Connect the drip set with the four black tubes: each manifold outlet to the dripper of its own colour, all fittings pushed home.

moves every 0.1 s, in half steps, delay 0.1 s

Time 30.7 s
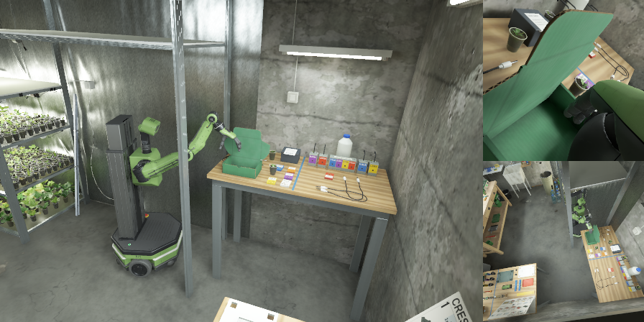C524 R489665674500600500600500497096t515488623i521606624m504606625r487607622e423675673

hold
Rm500498500
Ri498500500m500481499r500489501
Ri496500500m500456485r500458494
Ri495500500m502444462r502436467
Rm502457456r503447447
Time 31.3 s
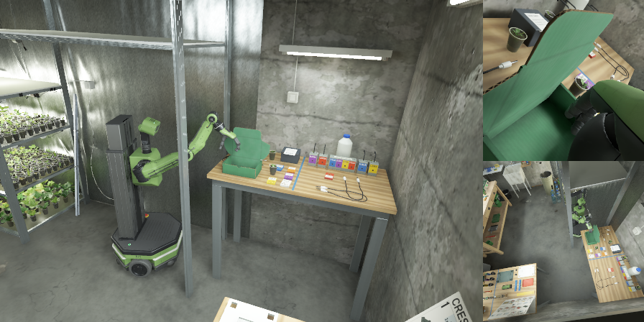C524 R489665674500600500600500497087t515488623i518605624m504574618r487579621e423675673

Ri498500500m502481467r502475456
Rm501495486r501496477
Rm500498493r500499493
Rm500500495r500500495
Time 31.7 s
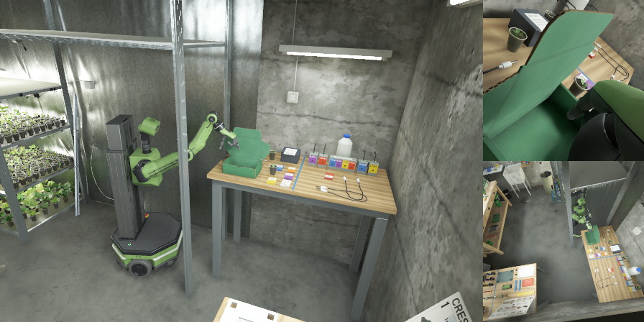C524 R489665674500600500600500497072t515488623i516605624m506544578r490540571e423675673

R500498500r500501496
R500494500e500494500
R500486500e500486500
R500478500e502480500
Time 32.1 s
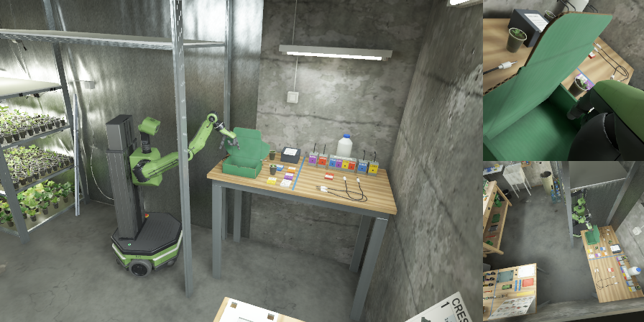C524 R489664674500600500600500497072t515488623i516605624m506544574r490540566e423675673

R500472500e502474500
R500466500e502468500
R500460500e500462500
R500454500e498454500
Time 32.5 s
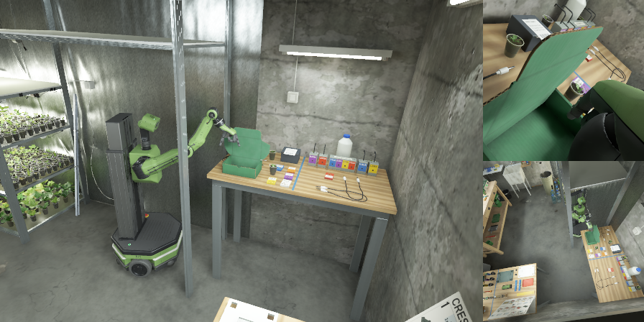C524 R489658674500600500600500497072t515488623i516605624m506544574r490540566e423669673

R500448502e494446501
R500444502e490436501
R498446500e492442501
R500454500e498454500
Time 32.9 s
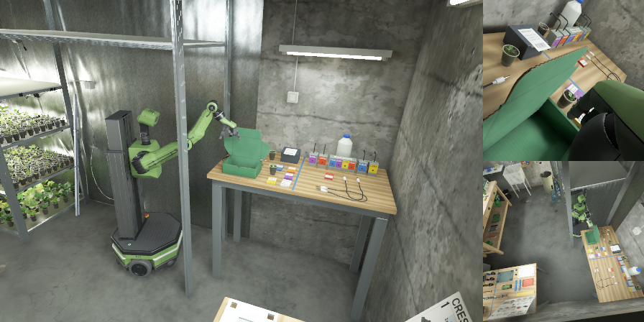C524 R489647674499600500600501498072t515488623i516605624m506544574r490540566e422658673

R502458500e502460500
R502456500e500456500
R498454500e498454500
R498458500e502462500
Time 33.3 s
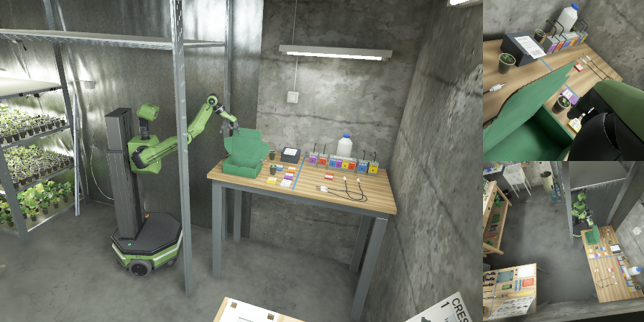C524 R489637674499600500600501498072t515488623i516605624m506544574r490540566e421648673

R500460500e502462500
R502458500e500456500
R500456500e498456500
R498456500e500458500
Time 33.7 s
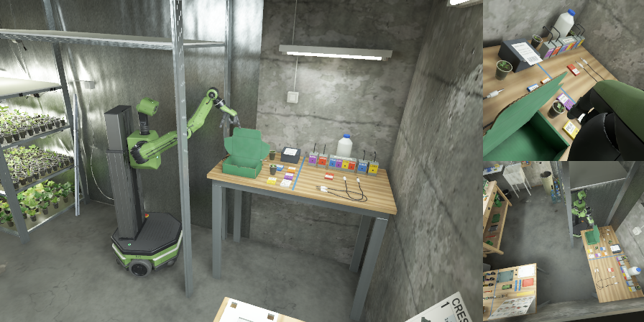C524 R489629674499600500600501498072t515488623i516605624m506544574r490540566e421639673

R500460500e502460500
R502460502e502460500
R500456502e500454500
R498454502e498454500
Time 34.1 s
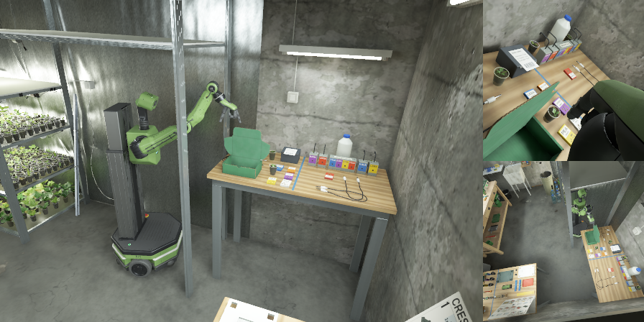C524 R489620674499600500600501497072t515488623i516605624m506544574r490540566e421631673

R498458500e502462500
R500458500e502460500
R502458500e502458500
R500454500e498452500
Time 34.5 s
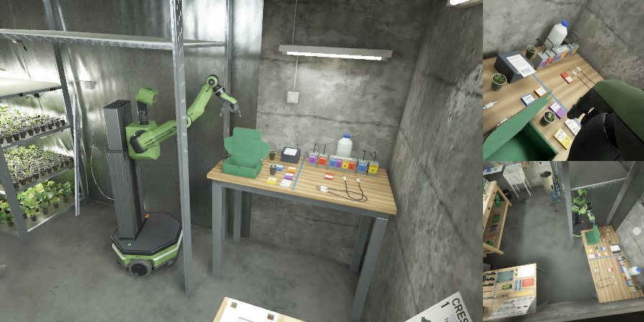C524 R489611674499600500600501498072t515488623i516605624m506544574r490540566e422622673

R500456500e498454500
R500456500e500458500
R500456500e502458500
R500454500e500454500
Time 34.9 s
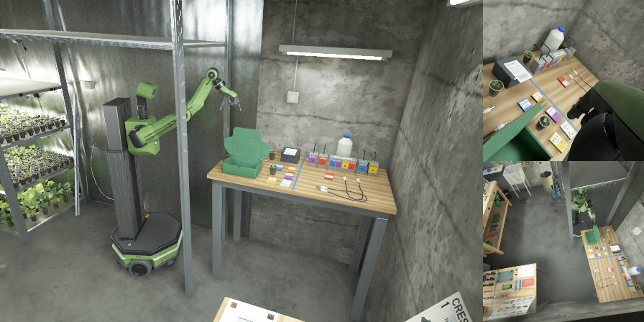C524 R488602674500600500600500498072t515488623i516605624m506544574r490540566e421612673

R500456500e500458500
R500456500e500458500
R500456500e500458500
R500456500e500456500
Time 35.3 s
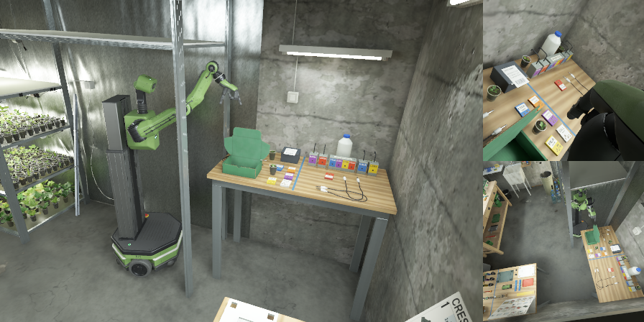C524 R489593674500600500600500498072t515488623i516605624m506544574r490540566e421603673

R500456500e500458500
R500456500e500456500
R500456500e500456500
R500456502e500456500
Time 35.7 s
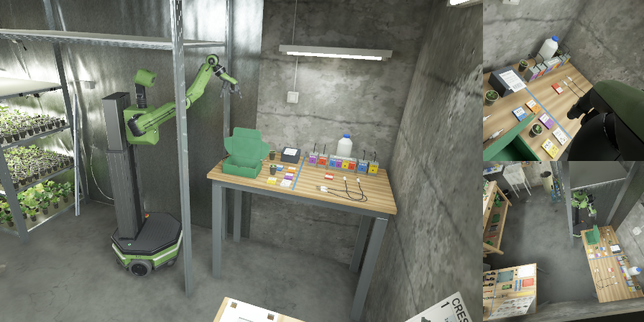C524 R489584674500600500600500498072t515488623i516605624m506544574r490540566e421594673

R500456502e500456500
R500456502e500458500
R500456500e502458500
R500458500e504462499
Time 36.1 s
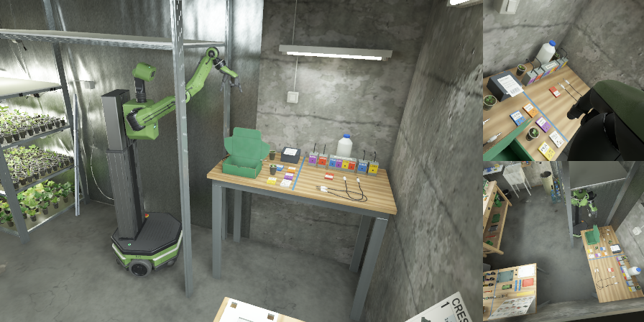C524 R489575674500600500600500498072t515488623i516605624m506544574r490540566e421585673

R500462500e506466499
R500468500e510474499
R500474500e506478499
R500480500e502482500
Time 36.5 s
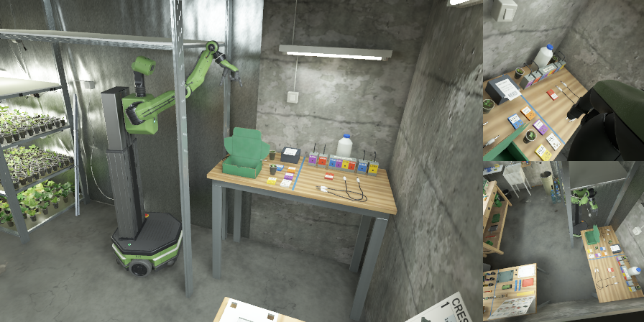C524 R489567674500600500600500497072t515488623i516605624m506544574r490540566e423578673

R500488500e500488500
hold
hold
hold
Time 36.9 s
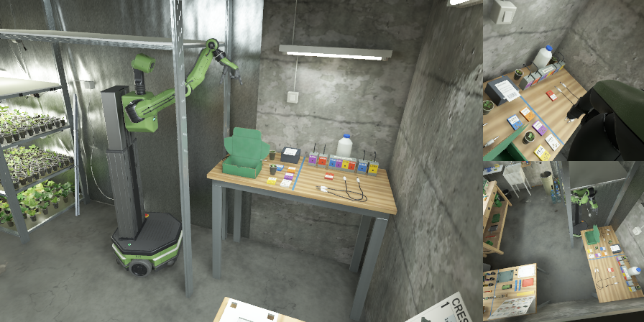C524 R489565674500600500600500497072t515488623i516605624m506544574r490540566e423576673

R515526492508512499500t500508501i499492501
R530556484518526498500t500512501i499489501
R540578479522534499500t500513501i500488501
R537578477522534499500t500511498i500487492
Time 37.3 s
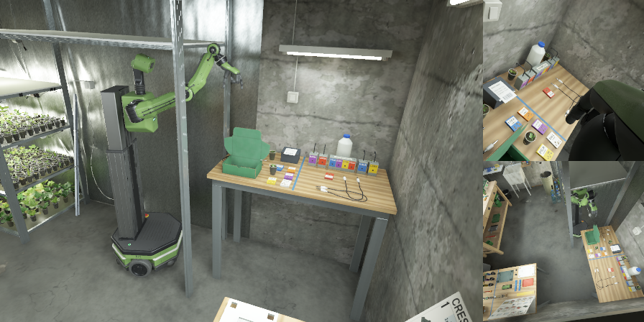C524 R492572672501600507599500486058t515497624i515596625m506544574r490540566e426582672

R529578478520534499500t500511492i500487487
R522578479520534497500t501514483i501487483
R518580480520534497500i501490489
R515582478520534497500t501510489i502490495
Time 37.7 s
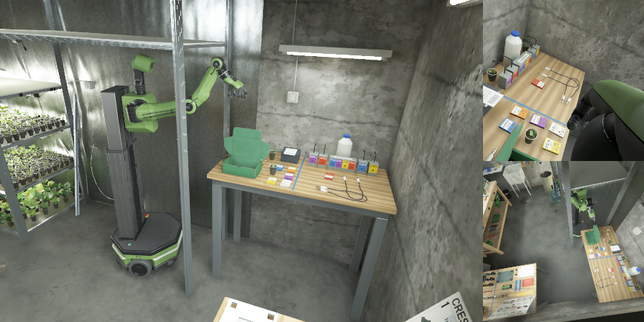C524 R499589668506597522593503462033t517513614i516579610m506544574r490540566e431599669

R511584476520534497500t500510496i501490499
R505584477518534498500t501510499i501495500
R499584478518534498500t501509500i501495500
R495584478518534496500t500500499i501497499
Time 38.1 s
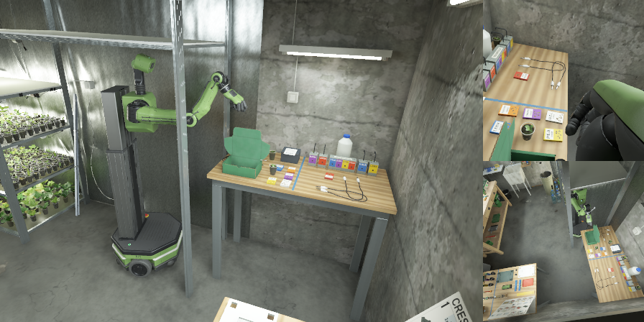C524 R501606664515594532581508441017t517524607i517569608m506544574r490540566e432617666

R491586479518534496500t500505497i502489495m500500498r500500498
R487586477518536496500t500499500i500498500m500500501r500499500
R479584478518536496500t500502500m500500501
R473584479517536494500t500502500i499499501m500500501r500500501
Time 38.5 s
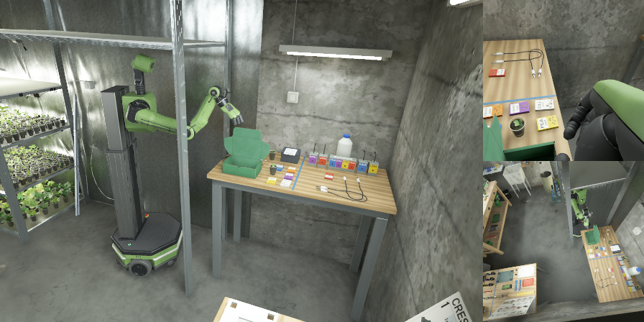C524 R499623660527588539564514424011t517528606i518563606m506544573r490540565e429636662

R467584482517534494500t501512496i502489495m500500497r500501498
R462584483517534494500t500501500i499501500m500499500r500501500
R454580484517534494500i499504502m500500501
R448578484517534492500
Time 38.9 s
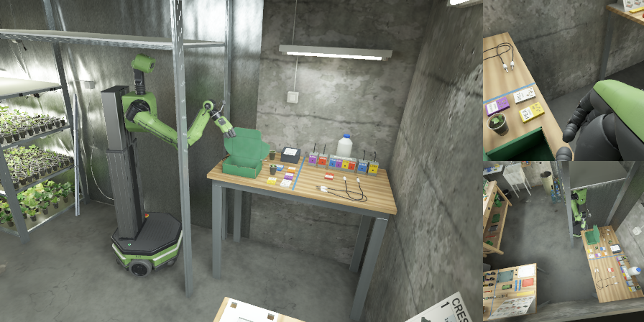C524 R493641656542581540544521413003t518533604i518560605m506543573r490541565e420655659

R440576487517534490500
R434572490517532490500t500499501i500501500
R434562492515530492500
R441552495513526492500
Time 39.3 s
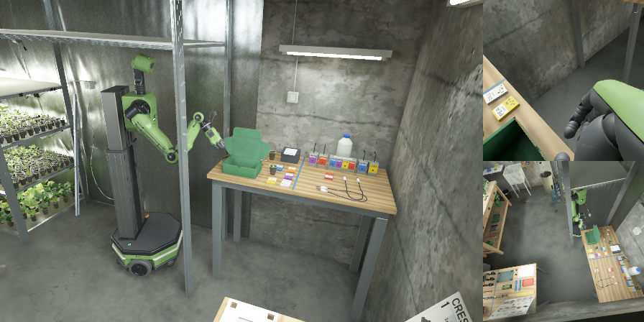C524 R481656653557573538524529407010t517529606i518565608m506544574r490541566e406672655

R464532499509516495500
hold
R500500500
hold
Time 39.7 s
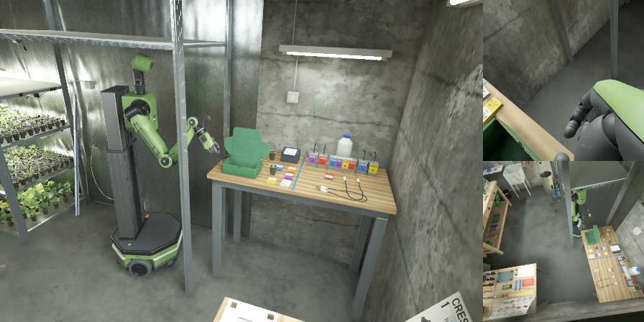C524 R475661653563569536516533407010t517529607i518565608m506544574r490541566e397680653

R500498500
R500488500e502488500
R500472500e502472500
R500458502e502458500
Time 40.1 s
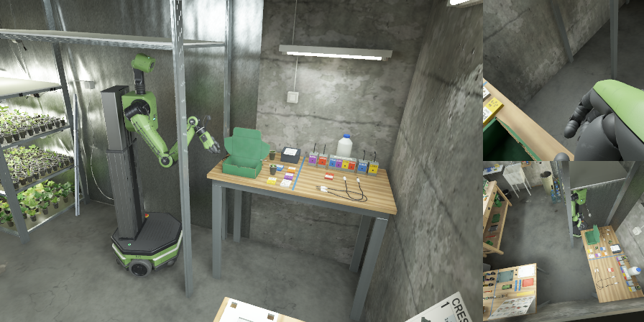C524 R475659653563569536516533407010t517529607i518565608m506544574r490541566e397679653

R500454502e502454500
R500456500e500456500
R500470500e496466501
R500486500
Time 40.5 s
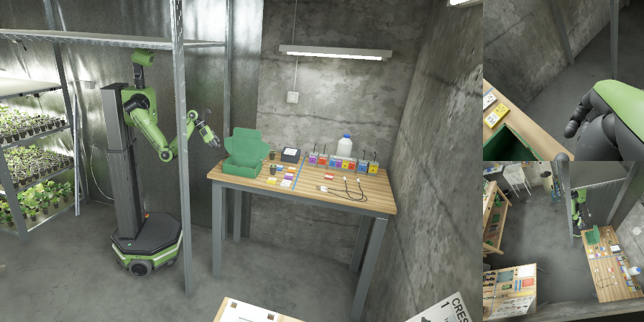C524 R475650653563569536516533407010t517529607i518565608m506544574r490541566e398670653

hold
R500498500
R500494500
R500492500e500492500
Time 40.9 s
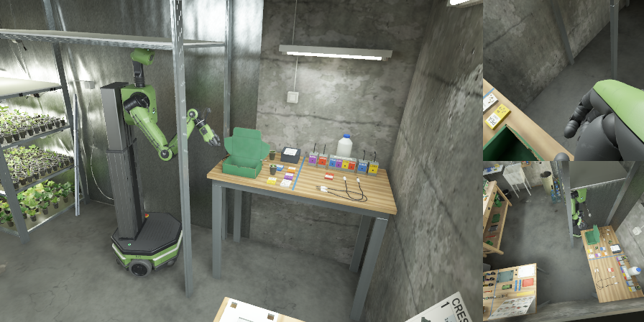C524 R475649653562569536516533407010t517529607i518565608m506544574r490541566e397668653

R500492500e498490500
R500492500e498490500
R498492500e500492500
R500490500e500490500
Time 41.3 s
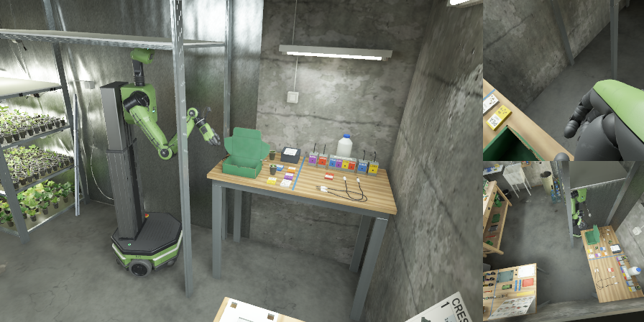C524 R475648653562569536516533407010t517529607i518565608m506544574r490541566e397667653

R500488500e500490500
R500490500e500490500
R500490500e500492500
R500492500e500492500
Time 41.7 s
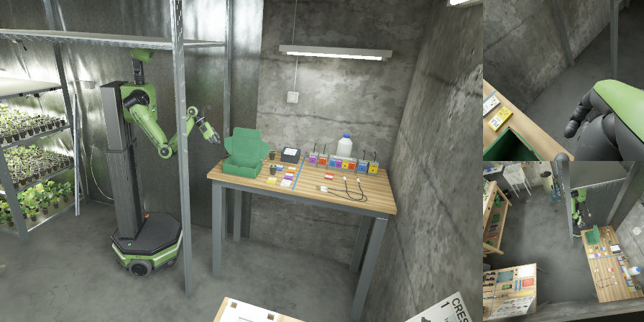C524 R475646653563569536516533407010t517529607i518565608m506544574r490541566e397664653

R500492500e500492500
R500494500
hold
R500498500
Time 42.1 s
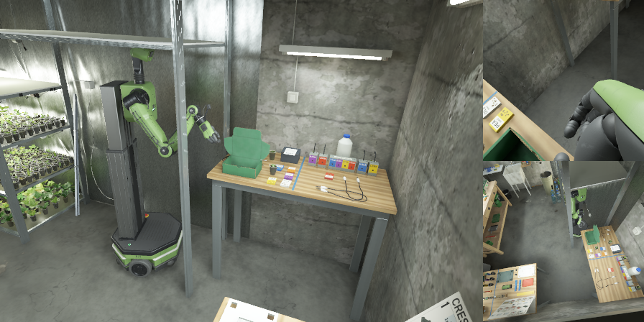C524 R475644653563569536516533407010t517529607i518565608m506544574r490541566e397663653

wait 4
B500500502
B501500504
B502500507
B502500509
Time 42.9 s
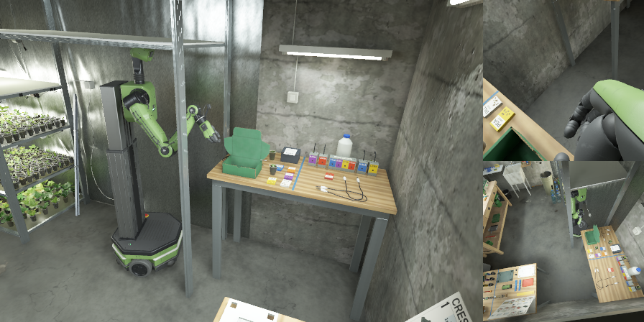C524 R475644654562569536517533407010t517529607i518565608m506544574r490541566e398663654

B502500512
B503500513
B503500515
B503500516
